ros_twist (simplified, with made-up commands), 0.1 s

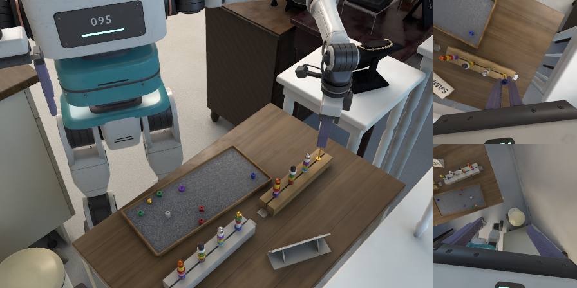R 425 -200 384, 0 0 -100, 0 -100 0, 128. L 423 490 106, 0 0 -100, -84 55 0, 17. Camera 1153 -35 966, -66 21 -72, 30 95 0

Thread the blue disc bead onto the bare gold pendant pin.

right_twist: {linear: {x: 0.000, y: 0.000, z: 0.000}, angular: {x: 0.00, y: 0.00, z: 0.00}}
right_gripper: {position: 0.128}
left_twist: {linear: {x: 0.000, y: 0.000, z: 0.000}, angular: {x: 0.00, y: 0.00, z: 0.00}}
left_gripper: {position: 0.011}
